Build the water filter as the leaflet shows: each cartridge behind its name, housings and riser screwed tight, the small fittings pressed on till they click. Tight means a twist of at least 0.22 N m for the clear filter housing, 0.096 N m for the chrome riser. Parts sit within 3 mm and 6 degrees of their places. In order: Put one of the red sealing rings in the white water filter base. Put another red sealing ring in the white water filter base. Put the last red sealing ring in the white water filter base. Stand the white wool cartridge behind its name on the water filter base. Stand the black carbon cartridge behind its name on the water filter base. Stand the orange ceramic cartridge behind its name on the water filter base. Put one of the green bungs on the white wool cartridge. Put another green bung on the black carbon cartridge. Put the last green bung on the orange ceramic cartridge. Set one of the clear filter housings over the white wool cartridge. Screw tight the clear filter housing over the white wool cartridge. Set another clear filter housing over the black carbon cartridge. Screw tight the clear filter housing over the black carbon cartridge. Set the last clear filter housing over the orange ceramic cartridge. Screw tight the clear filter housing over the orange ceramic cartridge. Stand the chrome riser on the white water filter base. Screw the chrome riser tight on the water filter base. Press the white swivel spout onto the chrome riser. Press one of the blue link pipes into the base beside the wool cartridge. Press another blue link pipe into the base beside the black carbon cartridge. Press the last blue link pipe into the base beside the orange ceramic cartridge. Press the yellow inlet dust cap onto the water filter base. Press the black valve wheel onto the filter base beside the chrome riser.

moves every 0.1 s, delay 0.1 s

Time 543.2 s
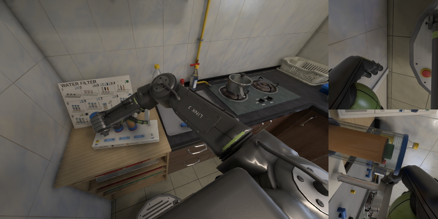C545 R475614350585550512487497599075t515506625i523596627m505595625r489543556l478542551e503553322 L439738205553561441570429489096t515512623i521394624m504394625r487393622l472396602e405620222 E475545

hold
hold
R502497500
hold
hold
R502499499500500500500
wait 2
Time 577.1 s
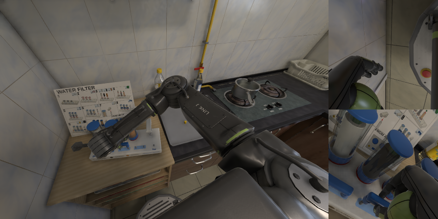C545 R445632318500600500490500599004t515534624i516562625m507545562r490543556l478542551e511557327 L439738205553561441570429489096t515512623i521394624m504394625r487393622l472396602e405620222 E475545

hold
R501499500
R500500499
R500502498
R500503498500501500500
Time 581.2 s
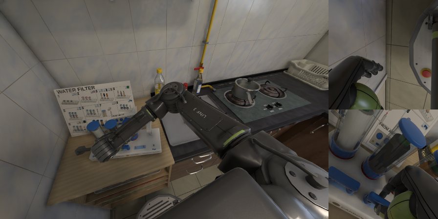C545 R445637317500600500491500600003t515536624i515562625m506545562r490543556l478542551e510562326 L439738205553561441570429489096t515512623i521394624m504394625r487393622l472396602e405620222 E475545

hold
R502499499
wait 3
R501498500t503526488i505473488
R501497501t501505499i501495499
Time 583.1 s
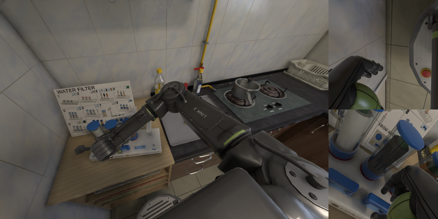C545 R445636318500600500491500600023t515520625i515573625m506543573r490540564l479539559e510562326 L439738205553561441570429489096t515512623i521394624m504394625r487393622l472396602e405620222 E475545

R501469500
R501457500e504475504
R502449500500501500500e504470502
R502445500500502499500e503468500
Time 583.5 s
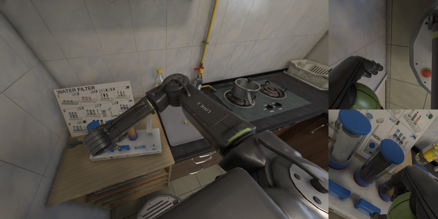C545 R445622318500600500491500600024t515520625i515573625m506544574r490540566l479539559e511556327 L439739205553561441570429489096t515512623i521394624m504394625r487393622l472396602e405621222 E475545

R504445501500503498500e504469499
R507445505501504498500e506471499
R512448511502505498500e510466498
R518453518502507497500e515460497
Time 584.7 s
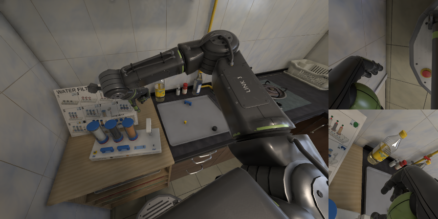C545 R476591348513599505518493598024t515520625i515573625m506544574r490540566l479539559e539529331 L439738205553561441570429489096t515512623i521394624m504394625r487393622l472396602e405620222 E475545

R537522534502506497500
R537522534502506497500
R536521534501506498500
R536522535501506498500
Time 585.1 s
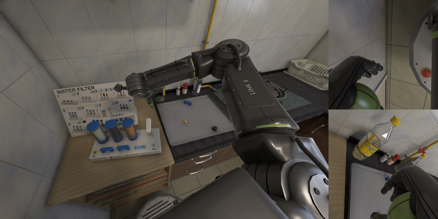C545 R490600361517598505526491596024t515520625i515573625m506544574r490540566l479539559e547533333 L439738205553561441570429489096t515512623i521394624m504394625r487393622l472396602e405620222 E475545

R536522534502505497500
R536522534502505497500
R536522534501506497500
R536521534501506498500
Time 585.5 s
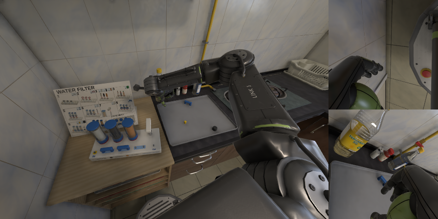C545 R505610376521598505533488594024t515520625i515573625m506544574r490540566l479539559e556540334 L439738205553561441570429489096t515512623i521394624m504394625r487393622l472396602e405620221 E475545

R535521534502505498500
R535522534502505498500e505512501
R536522534501505497500
R535520534501504498500
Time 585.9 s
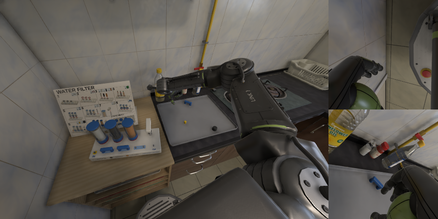C545 R523621393526597503541486590024t515520625i515573625m506544574r490540566l479539559e561547334 L439738205553561441570429489096t515512623i521394624m504394625r487393622l472396602e405620221 E475545

R535521534501504498500
R534521534501504498500
R533521534501504498500
R532520533502504499500e487519501
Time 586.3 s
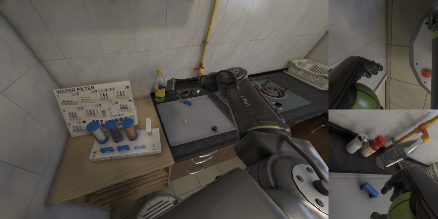C545 R538631408529596501547485587023t515520625i515573625m506544574r490540566l479539559e560556335 L438738204553561441570429489096t515512623i521394624m504394625r487393622l472396602e404620221 E475545

R530517530502503499500
R523513524501502499500
R516509516501501499500
R506504507
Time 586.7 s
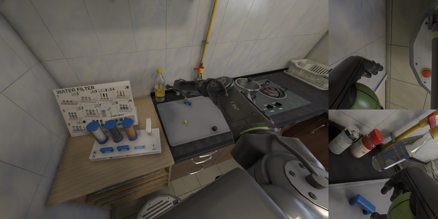C545 R550638419531595501550483585023t515520625i515573625m506544574r490540566l479539559e554564335 L439738204553561441570429489096t515512623i521394624m504394625r487393622l472396602e405620221 E475545

hold
hold
hold
R500498499
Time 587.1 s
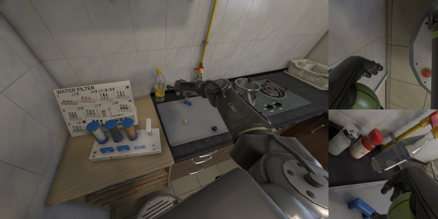C545 R550639420531595502549483585023t515520625i515573625m506544574r490540566l479539559e554565335 L439738204553561441570429489096t515512623i521394624m504394625r487393622l472396602e405620221 E475545

R500499499
R499507498
R497518496500501500500
R498523496
R499520498
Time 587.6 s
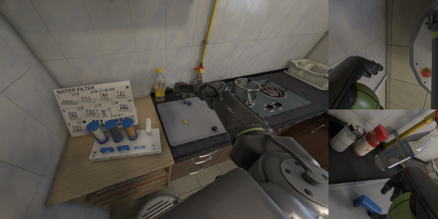C545 R549644419531595501550483585024t515520625i515573625m506544574r490540566l479539559e552568334 L438738204553561441570429489096t515512623i521394624m504394625r487393622l472396602e404620221 E475545

R500512499
hold
hold
hold
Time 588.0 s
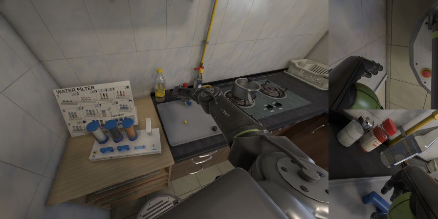C545 R549649419531595501550483585023t515520625i515573625m506544574r490540566l479539559e548573333 L439738204553561441570429489096t515512623i521394624m504394625r487393622l472396602e405620221 E475545

hold
Rt500504500i500497500
Rt500506500i500496500
Ri500496500
Rt500505500i500496500
Rt500505500i500496500
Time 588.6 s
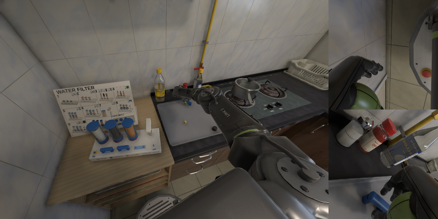C545 R549649419531595501550483585016t515526625i515569625m506544574r490540566l479539559e548573333 L439738204553561441570429489096t515512623i521394624m504394625r487393622l472396602e405620221 E475545

Rt500505500i500496500
Rt500505500i500496500
Rt500504500i500496500
Rt499505500i500495500
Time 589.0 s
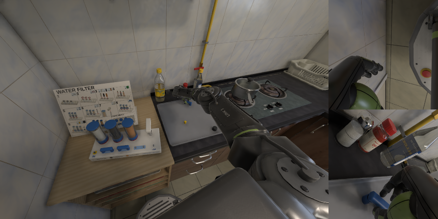C545 R549649419531595501550483585008t515532625i515565625m506544574r490540566l479539559e548573333 L439738204553561441570429489096t515512623i521394624m504394625r487393622l472396602e405620221 E475545

Rt499500500i500497500
Rt501506498i501495498
Rt502512496i502489496m500500497r500500497l500500498
R500498498t502518493i502484494l501500497
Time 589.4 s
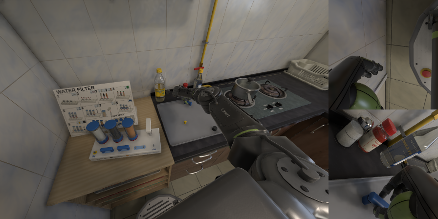C545 R549649419531595501550483585006t515533625i515563625m506544574r490540566l479539559e548573333 L439738204553561441570429489096t515512623i521394624m504394625r487393622l472396602e405620221 E475545

R500490498t501517494i502485495m500500497r500500497
R499479497500499500500m500500497r500500497l501501497
R493471489500498500500m500500497r500500497
R486469480500497500500m500500497r500500497l500500498e523467502
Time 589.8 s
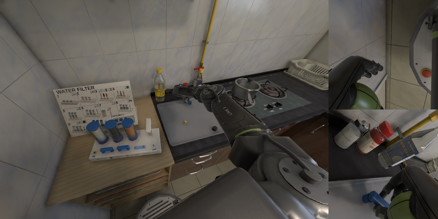C545 R549645418531595501550483585004t515534624i515562625m506544570r490540562l479540556e551569334 L439738204553561441570429489096t515512623i521394624m504394625r487393622l472396602e405620221 E475545

R480469471500496500500m500500497r500500497l500500498e521466501
R474470465499497500500e516471500
R470471462499497500500m500500497r500501498l500501498e511475498
R469473461499496500500e507478498
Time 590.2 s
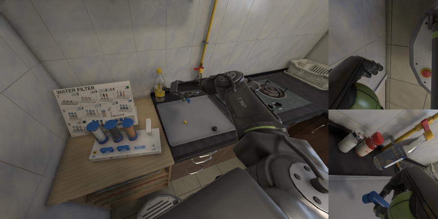C545 R538631406531595504545482588004t515534624i515562625m506544566r490540558l479540553e562553334 L439738204553561441570429489096t515512623i521394624m504394625r487393622l472396602e404620221 E475545

R469474460499496500500m500500497r499501499e504481498
R469474460499496500500e499483499
R468474460499495500500m500501499r500501499l500501499e496483499
R468474460499495500500e494484499
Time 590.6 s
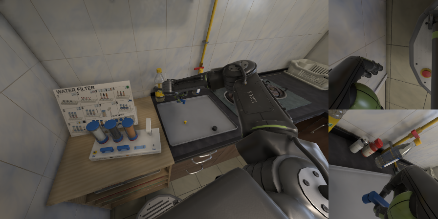C545 R525619390530595506539482590004t515534624i515562625m507544563r490541557l479541552e563545333 L438738205553561441570429489096t515512623i521394624m504394625r487393622l472396602e405620221 E475545

R468474460499495500500e491484499
R468473460499495500500i503484495r499501499
R467473460499494500500
R468474460499494499500
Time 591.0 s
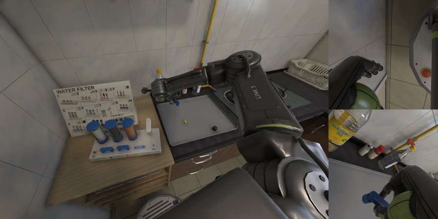C545 R511608373529595508531482593004t515534624i516562625m507545563r490542556l478542551e559538333 L439738205553561441570429489096t515512623i521394624m504394625r487393622l472396602e404620222 E475545

R468474460499494499500e477484499
R468474460499494500500e474481497
R468473460500494500500e471473493
R468474460500494500500e467464487
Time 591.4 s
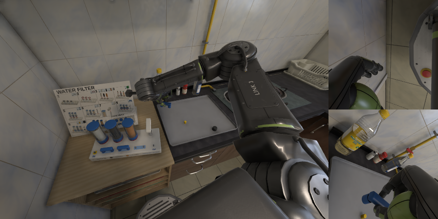C545 R499598359529595511523482596004t515534624i516562625m507545563r490542556l478542551e552533333 L439738205553561441570429489096t515512623i521394624m504394625r487393622l472396602e405620222 E475545

R468474460500494500500e465462483
R468477460499494500500e465466481
R467484458499493500500e465477483
R467492458499492500500e464489486
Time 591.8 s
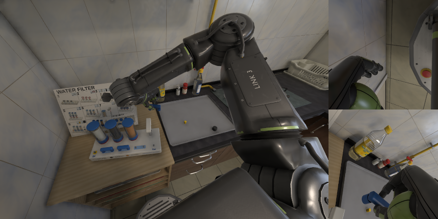C545 R484587340528595514512482598004t515534624i516562625m507545563r490542556l478542551e533516324 L439738205553561441570429489096t515512623i521394624m504394625r487393622l472396602e405620222 E475545

R469505460500491500500
R472516464500491501500t503516495r500501500
R479532471499492500500
R485543479500492500500
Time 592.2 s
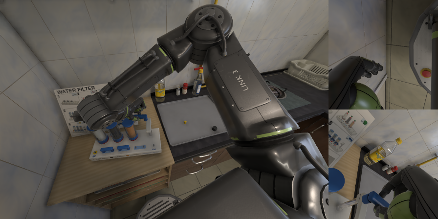C545 R472590326526595517501482598004t516534624i516562625m507545563r490543556l478542551e521517321 L439739205553561441570429489096t515512623i521394624m504394625r487393622l472396602e405621222 E475545

R491550487500493500500
R495553492500495501500e483546509
R499553496500497501500e491555513
R501551498500498501500e494556510
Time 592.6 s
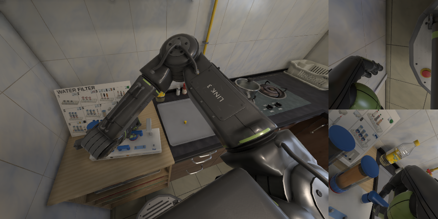C545 R466613319524595519491482598004t517534624i516562625m507545563r490543556l478542551e510537324 L439738205553561441570429489096t515512623i521394624m504394625r487393622l472396602e405620222 E475545

R501543499e497548506
R501534498e500537504
R502519498500499500500e501524502
R502506499
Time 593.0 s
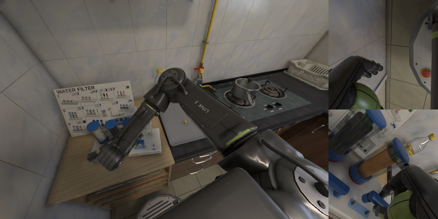C545 R466629319524595519491483598004t517534624i516562625m507545563r490543556l478542551e509552326 L439738205553561441570429489096t515512623i521394624m504394625r487393622l472396602e405620222 E475545

R501500500
hold
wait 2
R502499500
R503499500
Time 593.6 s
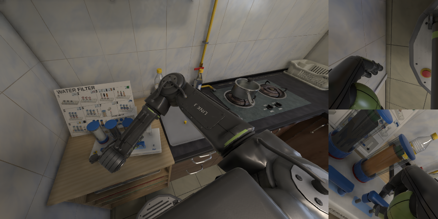C545 R466631319524595519490482598004t517534624i516562625m507545563r490543556l478542551e509554326 L439739205553561441570429489096t515512623i521394624m504394625r487393622l472396602e405620222 E475545

hold
R502499500
hold
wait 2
R501500500499500500500
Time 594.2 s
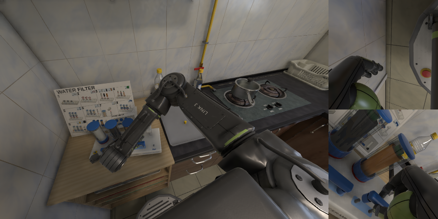C545 R466631319524595519490483598004t517534624i516562625m507545563r490543556l478542551e510554326 L439739205553561441570429489096t515512623i521394624m504394625r487393622l472396602e405620222 E475545

R501500500499499500500
R501501500499499500500
R501501501499498500500
R501501501498498500500
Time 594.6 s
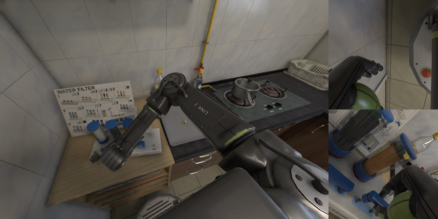C545 R466632319524595518488484598004t517534624i516562625m507545563r490543556l478542551e510554327 L439739205553561441570429489096t515512623i521394624m504394625r487393622l472396602e405620222 E475545

R501501500
R501501500499499500500
R501501500499499500500t501516494
R501502500498499500500
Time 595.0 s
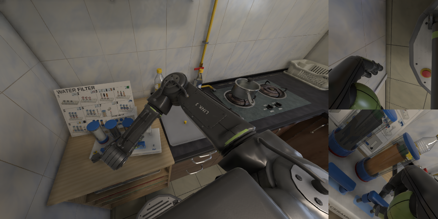C545 R466633320524596517486486598004t517534624i516562625m507545563r490543556l478542551e511555327 L439739205553561441570429489096t515512623i521394624m504394625r487393622l472396602e405620222 E475545

R500503500498498500500
R501504500
R502505500
R501505500
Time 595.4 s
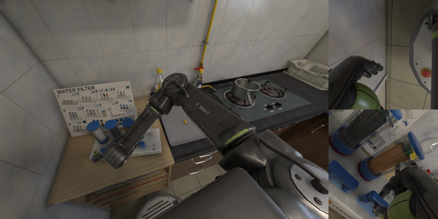C545 R466635320524596515485488598004t516535624i516562625m507545563r490543556l478542551e512556327 L439738205553561441570429489096t515512623i521394624m504394625r487393622l472396602e405620222 E475545

R501505500
R501499500
hold
hold
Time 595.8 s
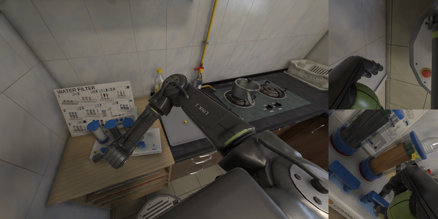C545 R466635320524596515485488598004t516535624i516562625m507545563r490543556l478542551e512556328 L439739205553561441570429489096t515512623i521394624m504394625r487393622l472396602e405620222 E475545

hold
R502499499
hold
hold
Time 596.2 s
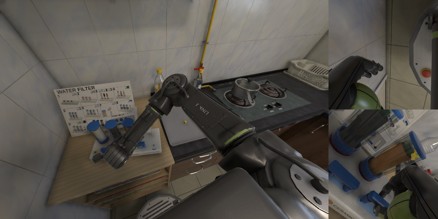C545 R466635320523596515485488598004t516535624i516562625m507545563r490543556l478542551e512556327 L439739205553561441570429489096t515512623i521394624m504394625r487393622l472396602e405620222 E475545

R501496500
R501491499
R501490499
hold
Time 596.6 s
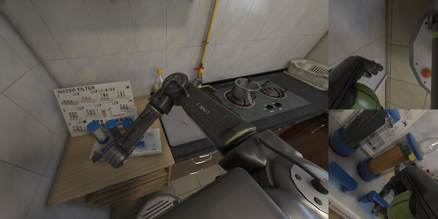C545 R466633320523596515485488598004t516535624i516562625m507545563r490543556l478542551e512554328 L439738205553561441570429489096t515512623i521394624m504394625r487393622l472396602e405620222 E475545

hold
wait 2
R502501499
R502503499501501501500
R501504499
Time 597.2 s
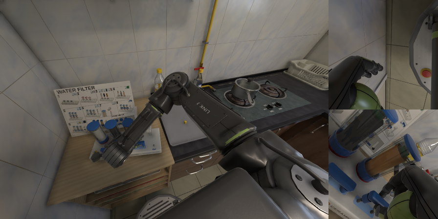C545 R466633320523596515485488598004t516535624i516562625m507545563r490543556l478542551e512554328 L439738205553561441570429489096t515512623i521394624m504394625r487393622l472396602e405620222 E475545

R501504500500501501500
R501504500
R502504500500500501500
R501504499
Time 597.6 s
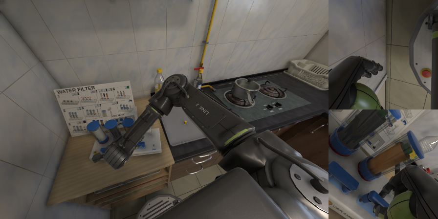C545 R466635320523596515486487598004t516535624i516562625m507545563r490543556l478542551e512556327 L439739205553561441570429489096t515512623i521394624m504394625r487393622l472396602e405620222 E475545

R502504500
R502505500
R501505500
R501504500
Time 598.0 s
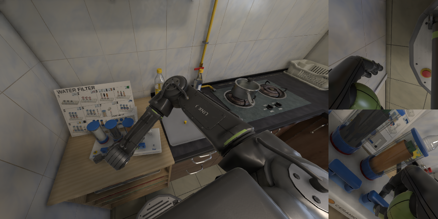C545 R466637320522596515486487598004t517535624i516562625m507545563r490543556l478542551e512558327 L439739205553561441570429489096t515512623i521394624m504394625r487393622l472396602e405620222 E475545

R501504500
R501499500
hold
hold
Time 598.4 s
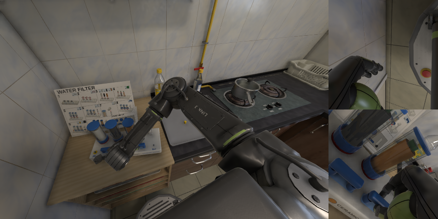C545 R466638320522596516486487598004t516535624i516562625m507545563r490543556l478542551e512558328 L439739205553561441570429489096t515512623i521394624m504394625r487393622l472396602e405621222 E475545

hold
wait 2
R502500500t502521492i503479491
R502502500t504534484i506467483m500500501r500500501l500500501
R502505500t505540478i508461477
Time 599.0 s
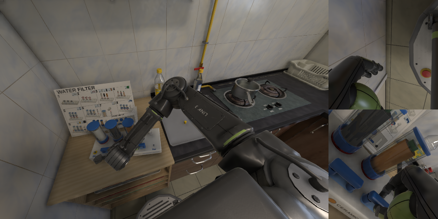C545 R466638320522596516486487598004t516535624i515561625m507545563r490543556l478542551e512559327 L439739205553561441570429489096t515512623i521394624m504394625r487393622l472396602e405620222 E475545

R502508500t506541477r500500499
R502509500i509461476m500500499r500500499l500500499
R502510501t506539478
R502511501t506539477
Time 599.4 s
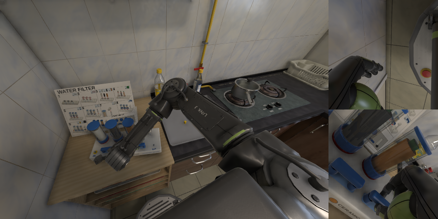C545 R465639320522596516486487598002t515537623i515562625m507545563r490543556l478542551e511560328 L439739205553561441570429489096t515512623i521394624m504394625r487393622l472396602e405621223 E475545

R502512501
R502512502
hold
hold
R501501503
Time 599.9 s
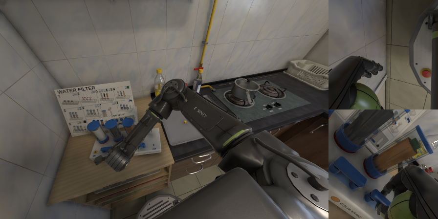C545 R465639320522596516486486598001t514538622i515564625m507545563r490543556l478542551e511560328 L439739206553561441570430489096t515512623i521394624m504394625r487393622l472396602e405621223 E475545

R502501504
R502500504
R502497503t506538478i509459477l501500500
R502496503
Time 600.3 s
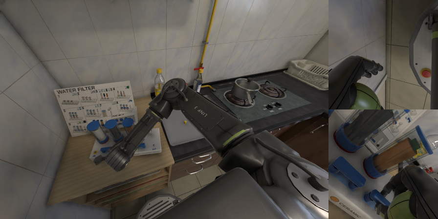C545 R466639319522596515486488598002t515538623i515563625m507545563r490543556l478542551e512560328 L439739205553561441570429489096t515512623i521394624m504394625r487393622l472396602e405620222 E475545

R502495503
hold
hold
R502499499500500500500
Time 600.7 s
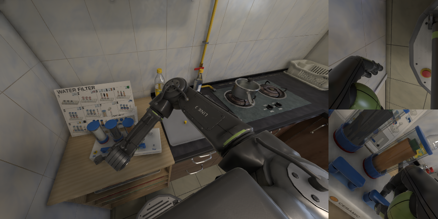C545 R466638319522596515486488598002t516537623i515563625m507545562r490543556l478542551e512559328 L439738205553561441570429489096t515512623i521394624m504394625r487393622l472396602e405620222 E475545

hold
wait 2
R501499499
hold
hold
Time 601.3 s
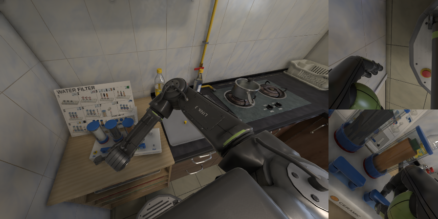C545 R466639319522596515486488598002t515538623i515564625m507545562r490543556l478542551e512560327 L439738205553561441570429489096t515512623i521394624m504394625r487393622l472396602e405620222 E475545

hold
R502498500t503528486i506469486
R502497502t501509497i502490497
R502496503501500500500t500499500i500501500
Rt500497500i500504500
Rt499495499i499506500m500500501
